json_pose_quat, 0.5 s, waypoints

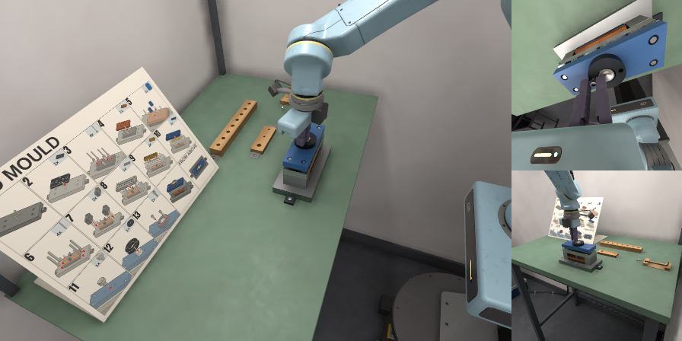R 585 54 124, 0 0 -100, -21 -98 0, 9. Camera 440 576 570, 33 -62 -71, -91 -41 -6
{"arm": {"position": [0.585, 0.054, 0.124], "rotation": [0.001, 0.995, -0.104, 0.002], "gripper": 0.009}}

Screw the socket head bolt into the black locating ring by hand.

{"arm": {"position": [0.583, 0.055, 0.124], "rotation": [0.001, 0.939, -0.345, 0.002], "gripper": 0.006}}
